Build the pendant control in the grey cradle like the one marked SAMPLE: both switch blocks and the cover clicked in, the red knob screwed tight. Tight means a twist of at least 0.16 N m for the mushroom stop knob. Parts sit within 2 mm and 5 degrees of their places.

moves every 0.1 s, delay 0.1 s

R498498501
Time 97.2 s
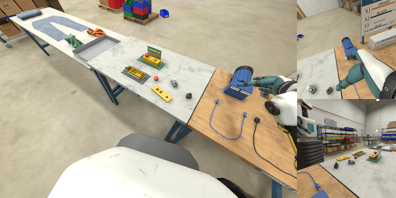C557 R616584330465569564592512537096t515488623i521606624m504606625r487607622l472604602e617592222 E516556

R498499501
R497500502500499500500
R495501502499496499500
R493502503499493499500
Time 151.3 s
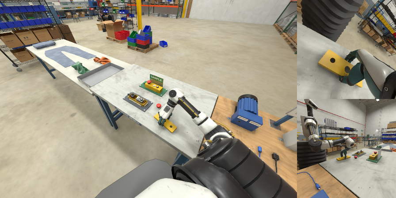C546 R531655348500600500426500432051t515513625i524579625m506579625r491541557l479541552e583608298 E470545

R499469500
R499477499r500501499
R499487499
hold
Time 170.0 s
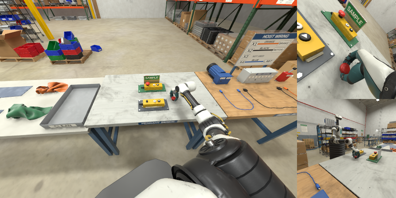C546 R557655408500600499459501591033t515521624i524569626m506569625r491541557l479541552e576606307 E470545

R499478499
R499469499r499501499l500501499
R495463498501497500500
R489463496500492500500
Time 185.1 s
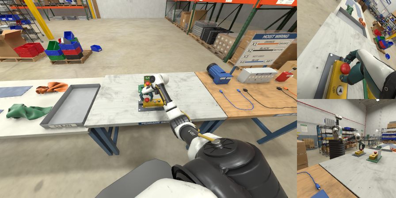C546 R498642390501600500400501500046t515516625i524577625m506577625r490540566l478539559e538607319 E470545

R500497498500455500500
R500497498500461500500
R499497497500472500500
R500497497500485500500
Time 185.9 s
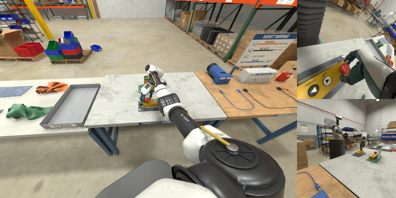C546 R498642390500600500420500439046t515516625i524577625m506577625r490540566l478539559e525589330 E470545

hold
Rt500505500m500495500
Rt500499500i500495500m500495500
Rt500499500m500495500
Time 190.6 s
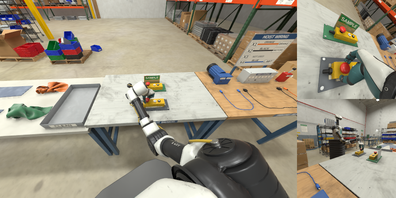C546 R498642391500600499536500593048t515515625i524579626m506578626r490540562l478540556e514620298 E470545

R499498499500441500500t500501500i500499500r500500502l500500502
R499498498500441500500r500500502
R499498498500441500500
R500498498500441501500r500500501l501500501
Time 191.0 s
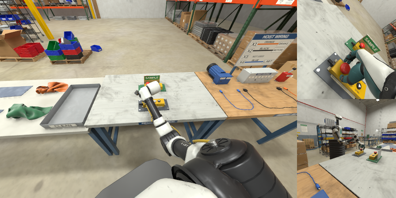C546 R498643390502600500451501587046t515516625i524578626m506578626r490540565l478540558e535623300 E470545

R500498499499442501500
R500498499499442501500
R500498499499442501500
R500497499499442501500
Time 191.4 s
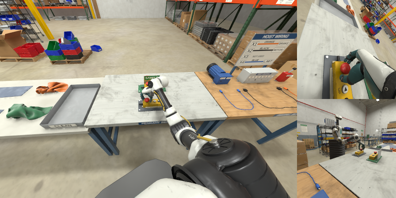C546 R497643390501600501404501529046t515516625i524578626m506578626r490540566l479540559e542614312 E470545

R500497499499445500500
R499497498499449500500
R499497498499456500500
R500497498499461500500
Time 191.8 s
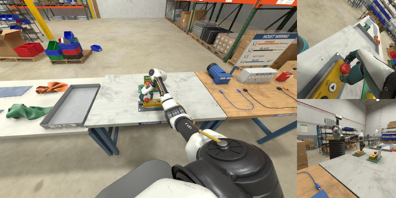C546 R498643390501600500408501462046t515516625i524578626m506578626r490540566l479540559e532599325 E470545

R500497497500472500500
R500497497500485500500
hold
hold
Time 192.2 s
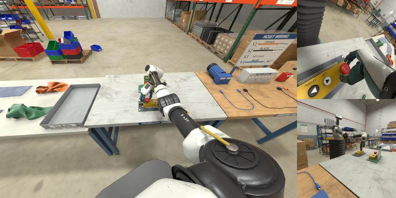C546 R498643390500600500420500440046t515516625i524578626m506578626r490540566l479540559e525590330 E470545

hold
Rt500505500i500493500m500494500
hold
Rt500505500i500493500m500494500
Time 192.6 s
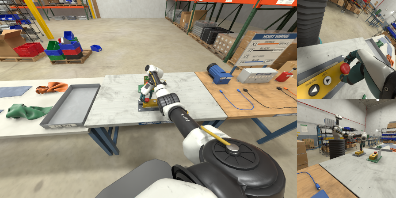C546 R498642390500600500420500440038t515519625i524572626m506574626r490540566l479540559e525589330 E470545

Rt500504500i500493500m500494500
Rt500500499i500493500m500494500
Rt500502499i499497499m500498499
Rt500507499i499497499m500498499r500500499
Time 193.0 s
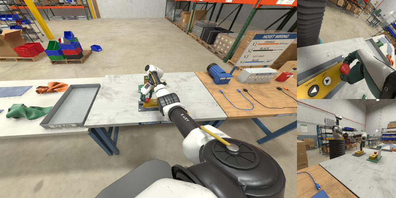C546 R498642390500600500420500440035t515519625i524568626m506569626r490540566l479540559e525589330 E470545

Rt501513498i499496498m500498498r500500497l500500497
Rm500497499
R499498497500501500500i499494499m500496499r500500497
R499498497500504500500r500500497l501501498
R499499498501513500500l501501498
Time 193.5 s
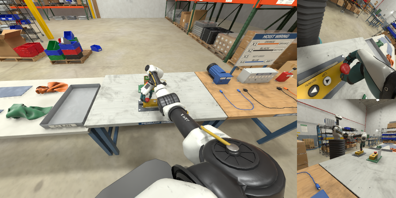C546 R498643390501600500420500441033t515521624i524569626m507570625r490540562l479540556e525590329 E470545

R500499499501523500500r500500497l500501498
R500499498500534500500
R500499498500542500500r500501497l500500498
R500499498500548500500
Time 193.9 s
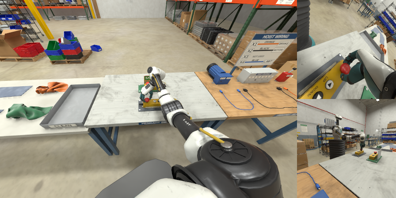C546 R498643390501600500404501471033t514521624i524568626m507570626r490540559l479541554e535604322 E470545

R500499498501553500500r500501498l500501498
R500499498501557500500
R500499498501558501500r500501499
R499499499500559501500
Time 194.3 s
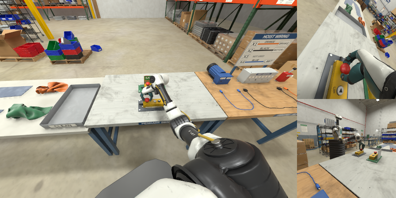C546 R498643390501600500405501530033t514521624i524568626m507570626r490541557l478542552e543614312 E470545

R499499499500559500500
R499499498500559499500t504510498m499495498r499501499l500500499
R500499498501559499500
R500499498501559499500
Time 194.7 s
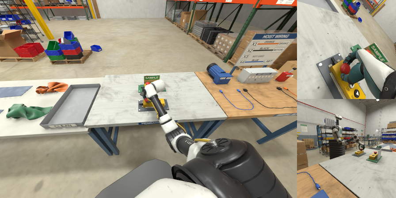C546 R498643391500600499462500593033t514521624i524569626m506570625r490542556l478542551e530624298 E470545

R500499498500559499500
R499499498500559499500
R499499498500559499500
R499499498499558498500
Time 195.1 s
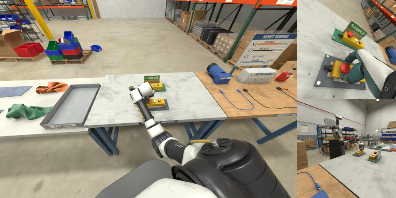C546 R498643391499600500538500593033t515522624i524569626m506570625r490542556l478542551e514621297 E470545

R499499498499559499500
R499499497499554499500
R499499497500544499500
R499498497500530499500
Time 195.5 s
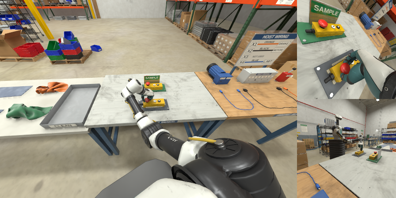C546 R498643391499600500587500550033t516522624i524569626m506570625r490542556l478542551e506612305 E470545

R499498497499516499500t501509499i499492498r500501500
hold
hold
hold
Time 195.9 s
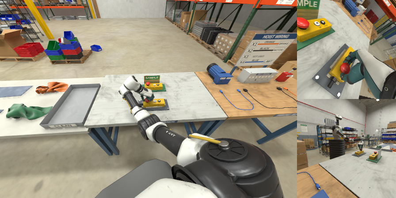C546 R498643390501600500597499524033t516522624i524569626m506570625r490543556l478542551e503606310 E470545

R499498498500499500500t500505499i499496499m500498499
R499498498500497500500t500500499i499500500m500501500
R499498498500487500500t500498500i500502500m500502500
R499498498500476500500t500496500i500504500m500504500
R500498499500461500500t500493500i500508499m500506500r500499502l500499501
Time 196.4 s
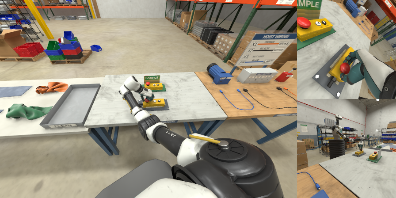C546 R498643390500600500595500530036t516521624i524571626m506571625r490543556l478542551e503607308 E470545

R500498499500450500500t499496500i500508499m500506500r500498506l501497503
R501498499500443500500i500504499m501503500r500499504l500499504
R500497499501441500500t499501500i499500500r500497504l501499503
R500497499501442500500i500498500r500498504l500501504
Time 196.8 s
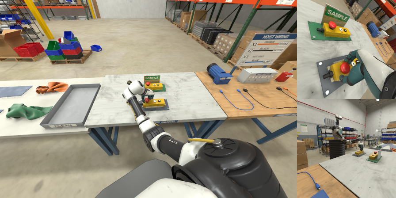C546 R498643390500600499561501579048t515515624i524579625m506578625r490541560l478540554e511618299 E470545

R499498499500442500500l501499505
R499498499500442500500
R499498499500441500500r500501502
R500498498500441501500
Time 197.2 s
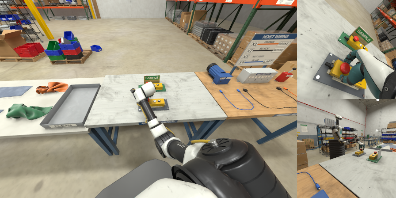C546 R498643391501600500479500598046t515516624i524578625m507578625r490539565l479539559e530624298 E470545

R500498498500441501500
R500498498499442501500
R499498499499442501500
R499497499499442501500
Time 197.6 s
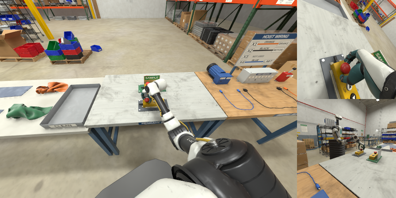C546 R498643390502600500416501555046t515516624i524578625m507578625r490540566l479539559e542617309 E470545

R500497499499442501500
R500497499499446501500
R500497499499450500500
R499497498500455500500
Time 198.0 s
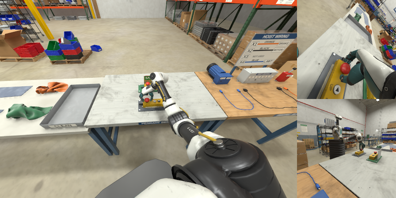C546 R498643390501600500401501484046t515516624i524578625m507578625r490540566l479539559e535603322 E470545

R500497498500461500500
R500497497500472500500
R500497497500485500500
hold
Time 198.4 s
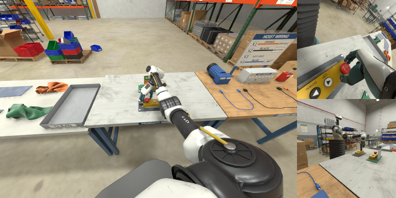C546 R498643390500600500417500444046t515516624i524577625m507578625r490540566l479539559e527592329 E470545

hold
hold
Rt500504500i500495500m500495500
hold
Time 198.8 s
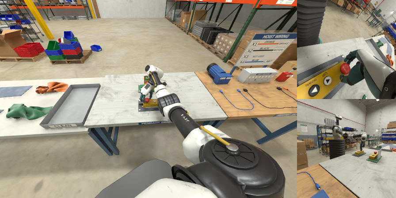C546 R498643390500600500420500440046t515516624i524577625m507577625r490540566l479539559e525590330 E470545

Rt500504500i500495500m500495500
Rt500504500i500496500m500495500
Rt500499500i500496500m500495500
Ri500496500m500495500
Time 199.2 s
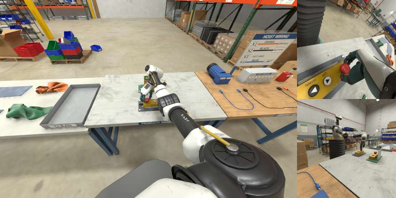C546 R498643390500600500420500440037t515520624i524572625m507572625r490540566l479539559e525590330 E470545

Ri500498500m499500500
Rt500506499m500499499
Rt501511499i499499500m500497499r500500497l500500498
Rm500496499l501500497
Rt500507499r500500497
